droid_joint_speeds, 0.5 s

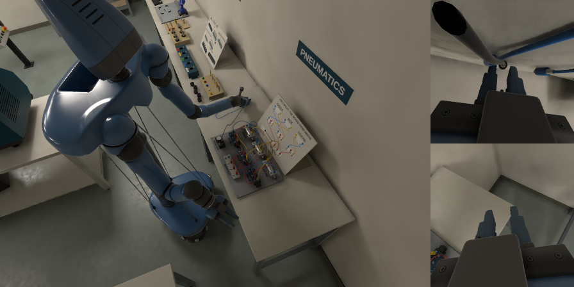R joints 20 5 140 0 -95 0, 504 -372 1137, 72 -26 -65, -34 -94 0, 26. L joints 42 13 65 -31 -27 -143, 485 652 824, 43 70 -57, -85 52 0, 19. Torso joints 736. Base. Camera 576 -658 2134, -17 55 -82, 98 16 -10

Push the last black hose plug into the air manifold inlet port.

[0.00, 0.00, 0.00, 0.00, 0.00, 0.00, 0.72, 0.00, 0.02, -0.06, -0.05, 0.04, 0.05, 0.79, 0.000, 0.000, 0.000, 0.000]
